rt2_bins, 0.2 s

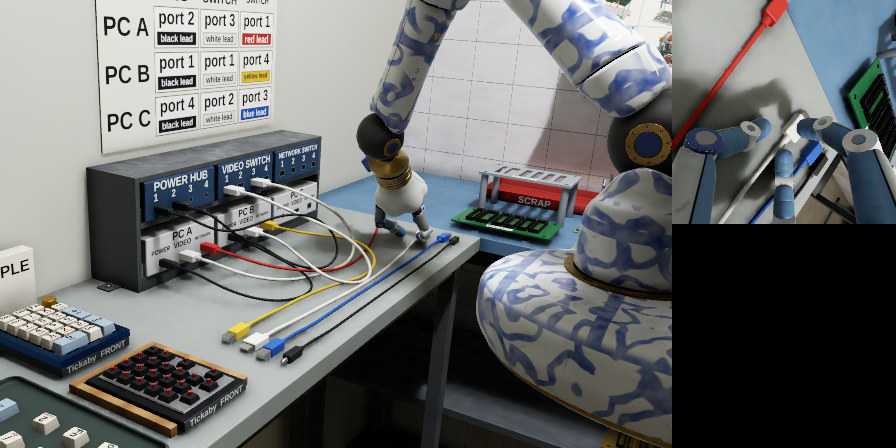R 464 -223 23, 3 -66 -75, -84 -42 34, 28, tips 0 -22 147, 19 11 147, -19 11 146. Base. Camera -35 862 383, 50 -82 -29, -84 -54 6

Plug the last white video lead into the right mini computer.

0 130 128 128 129 128 128 204 128 128 128 128 128 128 128 128 128 128 128 128
